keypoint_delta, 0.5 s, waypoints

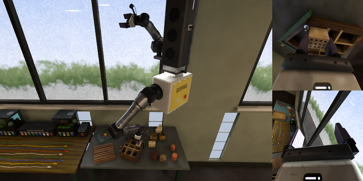R -101 -22 1198, -92 1 38, 30 -59 75, 94. L 22 1083 1013, 0 100 0, -35 0 -94, 50. Base. Camera 1189, 0 44 90, 100 0 0

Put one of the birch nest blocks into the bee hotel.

L500528500495501486506501515
